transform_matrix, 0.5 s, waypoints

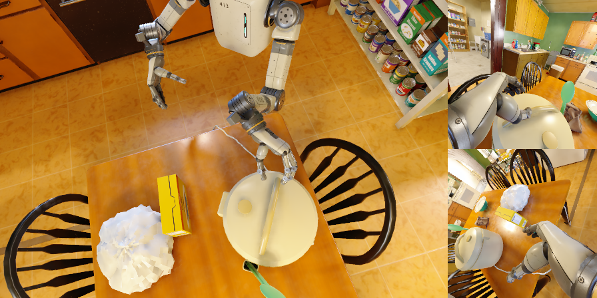R 416 -78 294, 17 91 -37, 84 -33 -43, 96, tips 15 -12 123, 21 106 124, 4 106 125, -13 107 122, -28 104 102. L 547 367 354, 73 34 -59, 23 -94 -25, 41, tips 16 -22 124, 21 -77 125, 4 -79 125, -12 -82 122, -27 -83 109. Camera 756 404 1078, -28 -26 -92, -49 87 -9
right matrix: 0.520 0.837 0.170 0.416 0.237 -0.332 0.913 -0.078 0.820 -0.435 -0.371 0.294; gripper: 0.096; thumb: 0.015 -0.012 0.123; index: 0.021 0.106 0.124; middle: 0.004 0.106 0.125; ring: -0.013 0.107 0.122; little: -0.028 0.104 0.102
left matrix: 0.639 0.232 0.734 0.547 -0.050 -0.939 0.340 0.367 0.768 -0.254 -0.589 0.354; gripper: 0.041; thumb: 0.016 -0.022 0.124; index: 0.021 -0.077 0.125; middle: 0.004 -0.079 0.125; ring: -0.012 -0.082 0.122; little: -0.027 -0.083 0.109

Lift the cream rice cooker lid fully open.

right matrix: 0.520 0.837 0.169 0.416 0.237 -0.332 0.913 -0.078 0.820 -0.435 -0.371 0.295
left matrix: 0.640 0.226 0.735 0.562 -0.053 -0.941 0.335 0.372 0.767 -0.253 -0.590 0.340; gripper: 0.047; thumb: 0.015 -0.018 0.124; index: 0.021 -0.076 0.125; middle: 0.004 -0.076 0.125; ring: -0.012 -0.077 0.122; little: -0.027 -0.077 0.109
